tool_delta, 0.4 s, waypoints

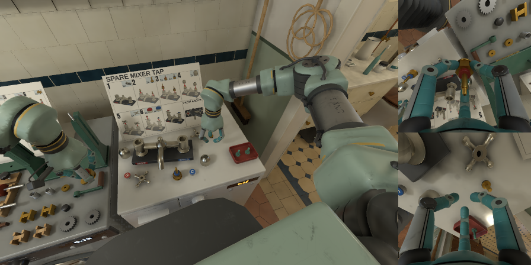R 53 576 469, 0 100 0, 84 0 54, 26, tips 0 -21 146, 18 10 146, -18 11 147. L -349 478 245, 0 100 0, -95 0 -30, 24, tips 0 20 147, 18 -10 146, -17 -10 147. Base. Head -22 49. Camera 1483, 0 75 66, 100 0 0

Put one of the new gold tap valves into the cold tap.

R529524493500500469500t500500500i500500500m500500500 L500500499500500500485t499483492i485510492m519513488 B500500500 E500500
